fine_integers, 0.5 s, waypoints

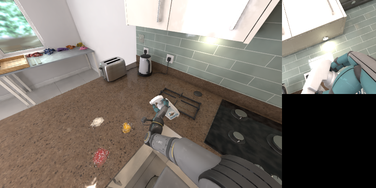R 351 400 202, 59 80 -12, 74 -48 47, 43, tips 11 8 104, 17 60 105, 4 67 105. Base. Head 43 43. Camera 0 216 619, 54 50 -68, 68 -73 0
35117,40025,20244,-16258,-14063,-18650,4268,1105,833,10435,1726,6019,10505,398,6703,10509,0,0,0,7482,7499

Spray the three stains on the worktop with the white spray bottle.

35063,39955,21191,-17393,-10393,-15730,3137,864,1880,10339,1826,5743,10513,419,6294,10429,9,-62,4,7462,7499
